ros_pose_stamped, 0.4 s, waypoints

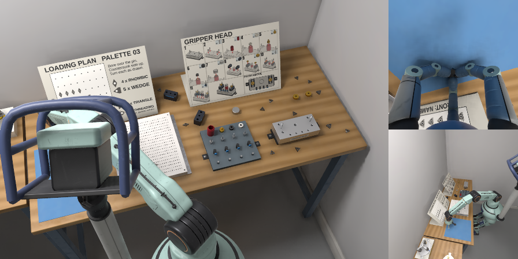R 545 340 -1, 0 0 -100, 81 59 0, 11, tips 0 -14 132, 12 7 132, -12 6 132. Base. Camera -429 115 1409, 53 -17 -83, -31 -95 -1
pose: {position: {x: 0.5448, y: 0.3399, z: -0.0006}, orientation: {x: 0.451, y: 0.892, z: 0.001, w: 0.002}}
gripper: {position: 0.0111}
thumb: {thumb_x: 0.0000, thumb_y: -0.0141, thumb_z: 0.1320}
index: {index_x: 0.0116, index_y: 0.0065, index_z: 0.1322}
middle: {middle_x: -0.0116, middle_y: 0.0064, middle_z: 0.1321}
base: {forward: 0.0000, left: 0.0000, turn_left: 0.000}

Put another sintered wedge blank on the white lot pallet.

pose: {position: {x: 0.5436, y: 0.3383, z: 0.0081}, orientation: {x: 0.449, y: 0.893, z: 0.001, w: 0.002}}
gripper: {position: 0.0000}
thumb: {thumb_x: 0.0000, thumb_y: -0.0116, thumb_z: 0.1308}
index: {index_x: 0.0070, index_y: 0.0035, index_z: 0.1292}
middle: {middle_x: -0.0069, middle_y: 0.0033, middle_z: 0.1292}
